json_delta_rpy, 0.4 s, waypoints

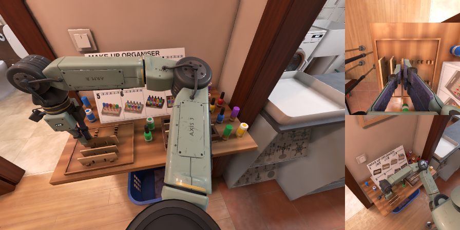R 522 318 79, 0 0 -100, 98 19 0, 4. Base. Camera 238 1 475, 72 1 -70, 1 -100 0

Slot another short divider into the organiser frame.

{"arm": {"position": {"x": 18.4, "y": -52.5, "z": 52.2}, "rotation": {"roll": -0.3, "pitch": -0.3, "yaw": -15.4}, "grip": 0.00}, "base": {"forward": -0.1, "left": 0.1, "turn_left": 0.0}}
